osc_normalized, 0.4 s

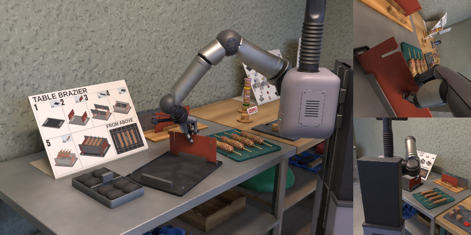R 421 -130 82, -32 4 -95, -38 -92 9, 0, tips 12 35 104, 19 44 106, 5 44 105, -9 36 47. Base. Camera 375 1358 641, 7 -95 -30, -100 -8 2

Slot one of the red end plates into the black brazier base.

[-0.016, 0.010, -0.052, -0.024, -0.048, -0.001, 1.00, 0.000, 0.000, 0.000, 0.000, 0.000, 0.000, 0.000, 0.000, 0.000, 0.000, 0.000, 0.000, 0.000, 0.000, 0.000]
